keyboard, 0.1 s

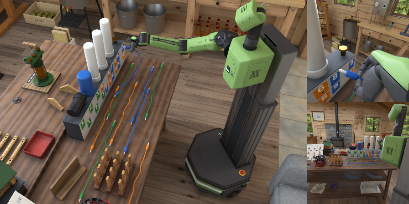R -152 1329 1573, -41 91 0, -6 -2 100, 0, tips 16 38 106, 19 54 107, 6 45 62, -10 43 56. Base. Camera 2345, 0 76 65, 100 0 0

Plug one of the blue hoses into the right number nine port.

> d9 f17 w16 k1 e5 l2
